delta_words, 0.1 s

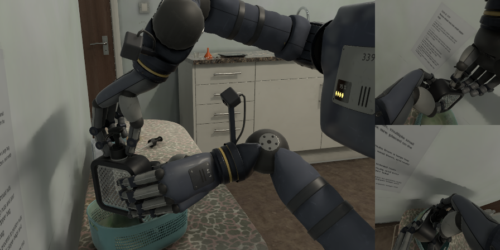R -115 188 537, 0 100 0, -93 0 37, 20, tips 9 34 123, 22 68 125, 5 69 126, -12 63 121, -28 65 109. L -94 241 529, -84 31 45, 47 2 88, 34, tips 15 -22 124, 21 -71 126, 5 -71 125, -13 -70 121, -28 -88 110. Camera 1126, -1 27 96, 100 3 0

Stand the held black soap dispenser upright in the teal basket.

R left 1 up 1 near 1 cw 3 close 15t516531485i497485495m500484494r500500500 L right 0 tipaway 0 close 15t502467488i499522494m499510497r500504499l500499500
